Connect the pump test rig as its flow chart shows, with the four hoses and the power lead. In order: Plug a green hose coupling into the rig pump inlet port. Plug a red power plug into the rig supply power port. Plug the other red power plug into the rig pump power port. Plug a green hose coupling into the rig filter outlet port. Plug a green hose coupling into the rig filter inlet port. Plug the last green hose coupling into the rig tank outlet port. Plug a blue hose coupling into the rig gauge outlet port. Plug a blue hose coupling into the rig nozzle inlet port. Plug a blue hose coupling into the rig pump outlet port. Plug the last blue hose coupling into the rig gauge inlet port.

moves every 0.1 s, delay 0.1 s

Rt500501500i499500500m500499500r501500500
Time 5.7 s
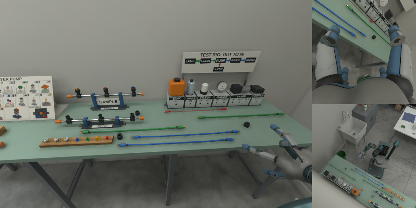C534 R615612333512549586599501485160t500407658i593500658m500593658r407500658e551558256 E479533

Rt500512500i488500500m500488500r512500500
R500499500
Rt500511499i489500499m500489499r511500499
Rt500511499i490500499m500490499r510500499
Rt500512500i489500500m500489500r511500500
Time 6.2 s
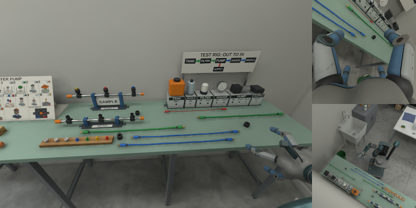C534 R615611333512549586599501485137t500423657i579500657m500579657r421500657e551558256 E479533

Rt500512500i488500500m500488500r512500500
Rt500513500i488500500m500488500r512500500
Rt500512500i488500500m500488500r512500500
Rt500512500i488500500m500488500r512500500
Rt500512500i488500500m500488500r512500500 B500500498
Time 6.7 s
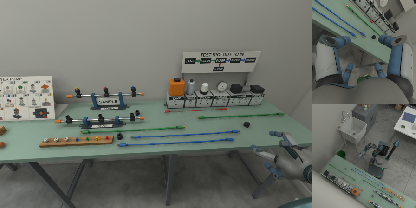C534 R615611333512549586599501485099t500443657i561500658m500561658r439500658e551558256 E479533

Rt500512500i488500500m500488500r512500500 B499500492
Rt500512500i488500500m500488500r512500500 B498500485
Rt500512500i488500500m500488500r512500500 B498500478
Rt500512500i488500500m500488500r512500500 B498500472
Rt500510500i487500500m500487500r513500500 B497500466
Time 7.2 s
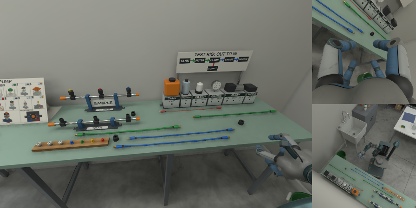C534 R615611333512549586599501485062t500462658i543500658m500543658r457500658e551558256 E479533

Rt500505500i488500500m500488500r512500500 B496500461
R501500499t500503500i494500500m500494500r506500500 B495500456
Rt500502499i497500499m500497499r503500499 B494500450
Rt500509497i490500496m500490496r510500496 B494500445
Rt500501500i499500500m500499500r501500500 B494500440
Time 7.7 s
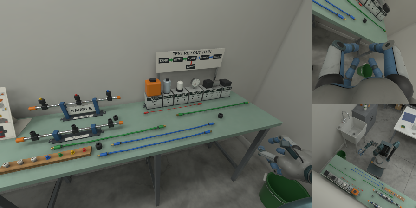C534 R615612332512549586599501485041t500470656i531500657m500531657r469500657e551558257 E479533

Rt500498501 B494500436
Ri503500502 B493500432
B492501428
B492501425
B492501423
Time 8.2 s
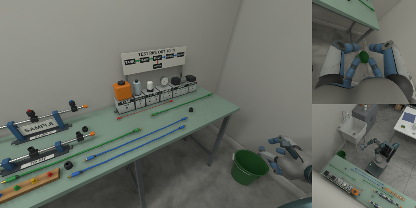C534 R615612332512549586599501485044t500469657i531500658m500532657r468500657e551557257 E479533

B492501421
B491501418
B491501417
R500499499 B492501417
B492501417
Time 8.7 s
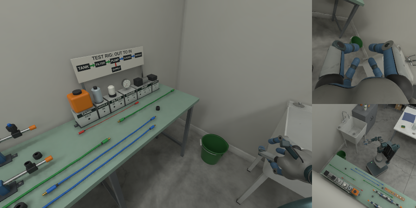C534 R615611332512549586599501485044t500469657i531500658m500532657r468500657e551557256 E479533

R500500500 B491501417
B491501418
B492501420
B492501422
B492501424
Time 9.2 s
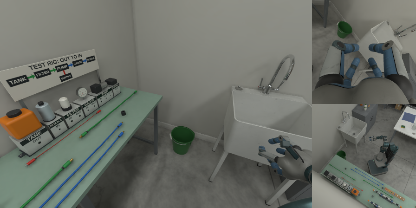C534 R615611332512549586599501485044t500469657i531500658m500532657r468500657e551557256 E479533

B492501426
B493501430
B493501434
B494501438
B494501442
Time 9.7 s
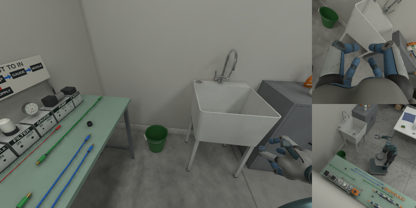C534 R615611332512549586599502485044t500469657i531500658m500532657r468500657e551557257 E479533

R499500501 B495501447
B495501452
B496501457
B496501463
B497501469
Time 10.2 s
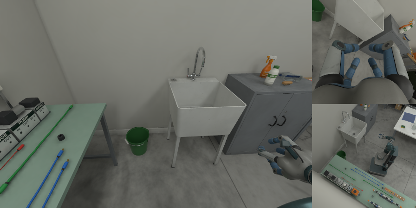C534 R615611332512549586599501485044t500469657i531500658m500532657r468500657e551558256 E479533

B498501475
B498501481
B499501487
R499500501 B500501494
R499500502 B502501501
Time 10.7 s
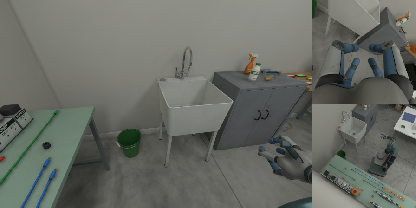C534 R615611333512549586599501485044t500469657i531500658m500532657r468500657e551558257 E479533

B506501509
B512501518
B518501526
B524501533
B529501539
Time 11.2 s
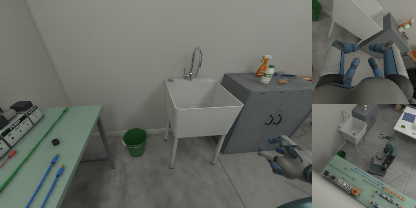C534 R615611333512549586599502485044t500469657i531500658m500532657r468500657e551558257 E479533

R499500501 B534502546
B538502553
B542502560
B545503565
R499500501 B548503571
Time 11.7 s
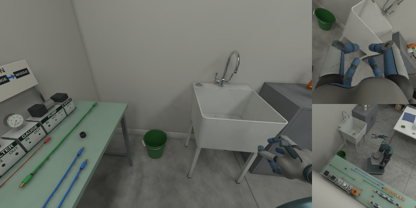C534 R615611333512549586599502485044t500469657i531500658m500532657r468500657e550558257 E479533

B549503573
B551503575
B552504577
B551504577
B550504575
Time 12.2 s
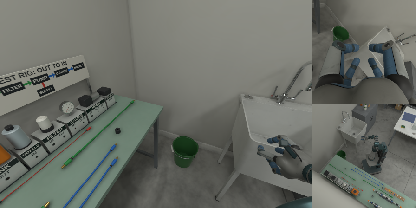C534 R615612333512549586599501485044t500469657i531500658m500532657r468500657e550558256 E479533

B549504572
B547503569
B544503564
B540503560
B536502554
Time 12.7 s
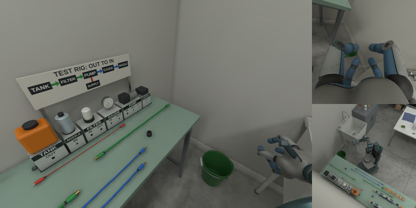C534 R615611333512549586599501485044t500469657i531500658m500532657r468500657e550558256 E479533

B532502545
B528501538
R501500499 B522501530
B516501521
B510501514
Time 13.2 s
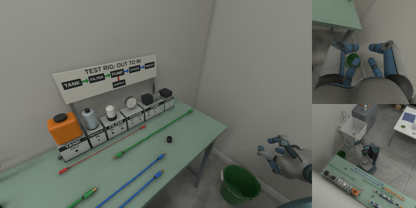C534 R615612333513549586599501485044t500469657i531500658m500532657r468500657e551558256 E479533

hold
hold
hold
R500500500
hold
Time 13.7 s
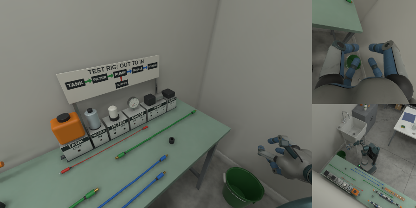C534 R615611333512549586599501485044t500469657i531500658m500532657r468500657e551558256 E479533

hold
hold
hold
hold
B500500500
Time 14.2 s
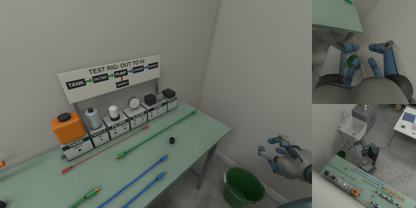C534 R615611333512549586599501485044t500469657i531500658m500532657r468500657e551558257 E479533

E513511
E537530
E559548
E564552
E548539
hold
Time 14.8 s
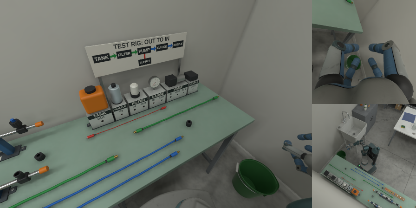C545 R636607305532549581593501463044t500469657i531500658m500532657r468500657e556553245 E493544

hold
hold
hold
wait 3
R500496500e500496500
R500488500e500489500
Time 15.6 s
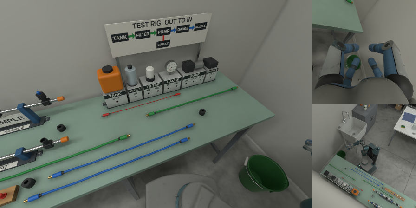C548 R640606297537549579590501457044t500469657i531500658m500532657r468500657e557552242 E496547

R500481500e500482500
R500476500e499479500
R500474500e499479500
R500477500e499479500
R500483500e501479500
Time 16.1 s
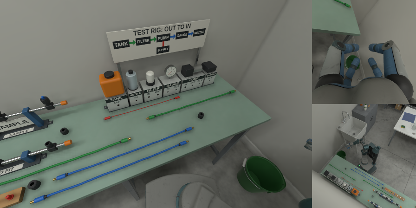C548 R640605297537549579590501457044t500469657i531500658m500532657r468500657e556553242 E496547

R500491500e502484500
hold
hold
hold
hold
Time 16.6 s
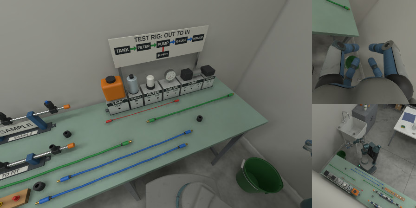C548 R640606297537549579590501457044t500469657i531500658m500532657r468500657e557552242 E496547

hold
R501501501
R504503504498500501500
R509507508496499502500
R514511513495499503500
R518515519493499504500
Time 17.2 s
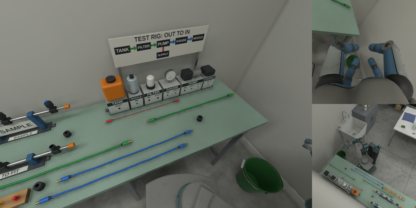C548 R645610301534555577591502458044t500469657i531500658m500532657r468500657e561552244 E496547

R521518526490499504500
R525521533488499504500
R526523539487499504500
R525524547486499504500e535498527
R521524556485500503500e534500535
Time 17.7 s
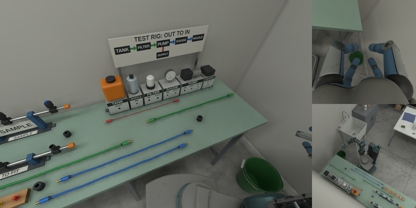C548 R657621318527571565592501460044t500469657i531500658m500532657r468500657e579551254 E496547

R517524564484500501500
R510523571484501500500
R502522575484501499500
R492520578485502497500
R482517580487502496500
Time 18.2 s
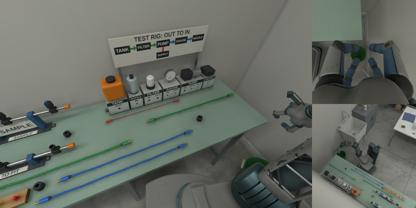C548 R660634355527587542592491461044t500469657i531500658m500532657r468500657e592553284 E496547

R472514578488503495500
R464512574489503494500
R457511568491503494500
R453509560493503494500
R452507551495503495500
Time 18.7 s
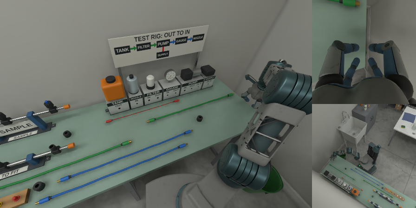C548 R642641391535591524588476460044t500469657i531500658m500532657r468500657e584559317 E496547

R454506542496502495500
R460505532497502496500
R467503524498501497500
R476502516498501497500
R487501508
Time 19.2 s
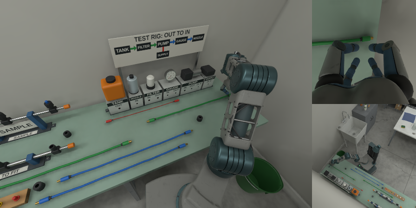C548 R623643407542589517585468458044t500469657i531500658m500532657r468500657e572564334 E496547

R495500503
hold
hold
R501501501
R503502503502500497500
R506504507503501493500t500499500i501500500
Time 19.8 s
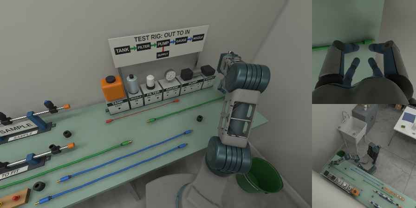C548 R622644408543589517585467458044t500469657i531500658m500532657r468500657e571564335 E496547

R509507511505501489500
R511509514506501486500
R512510512505501487500
R510511510504501490500
R509512507502501494500
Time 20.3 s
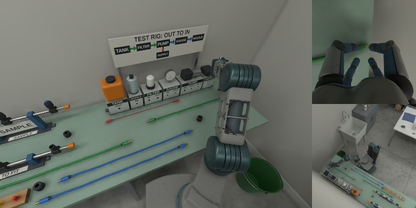C548 R628648415561576523575454453045t500468657i532500658m500532657r468500657e568568341 E496547

R507513504
R505510502
R503507501t500505500i494500500m500495500r505500500
R501505500
R499504499t500509500i489500500m500490500r510500500
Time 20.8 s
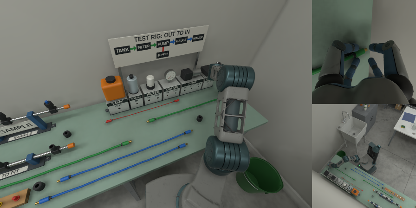C548 R630652416563574524574453452040t500471657i530500658m500530658r471500657e569571344 E496547

R498504499t500511501i488500500m500488500r511500501
R498503499t500504500i497500499m500497499r502500500
R498503499t500501498i497500497m500497497r504500497
Rt500504495i493500494m500494495r510500493
Rt500507495i489500494m500490494r513500493
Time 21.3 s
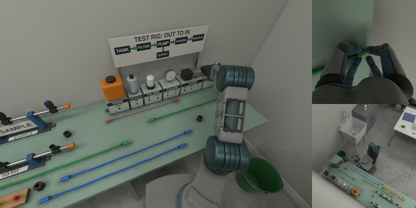C548 R630653416563574524574453452023t500476656i518500655m500519655r477500657e568571344 E496547

R499502500i492500496r512500494
Rt500506498m500496498
hold
hold
R498495500t500509496i495500497m500495497r515500492
R496488499500499501500i494500497m500494497r517500492
